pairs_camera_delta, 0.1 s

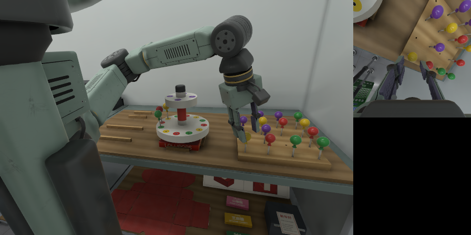R 193 33 477, 33 82 48, 91 -41 9, 38. Base. Camera 335, -6 -92 -38

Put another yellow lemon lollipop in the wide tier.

position x=+1 y=+2 z=+4 rotation rx=+0.0 ry=+0.0 rz=-0.1 | base forward=+0 left=+0 turn_left=+0.0
